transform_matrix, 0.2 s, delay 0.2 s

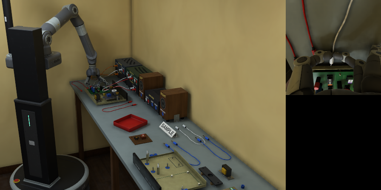R 541 -122 809, 2 -2 -100, 68 -73 3, 0, tips 0 -14 158, 30 118 163, 0 8 159, -30 119 161. Base. Camera -2004 -1590 1860, 87 35 -36, 37 -93 0
matrix: 0.735 0.678 0.018 0.541 0.679 -0.734 -0.023 -0.122 -0.002 0.029 -1.000 0.809; gripper: 0.000; thumb: 0.000 -0.014 0.158; index: 0.030 0.118 0.163; middle: 0.000 0.008 0.159; ring: -0.030 0.119 0.161
base: 0.000 0.000 0.000

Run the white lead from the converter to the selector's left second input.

matrix: 0.734 0.679 0.018 0.541 0.679 -0.734 -0.023 -0.124 -0.002 0.030 -1.000 0.834; thumb: 0.000 -0.009 0.155; index: 0.030 0.110 0.168; middle: 0.000 0.002 0.156; ring: -0.030 0.107 0.170
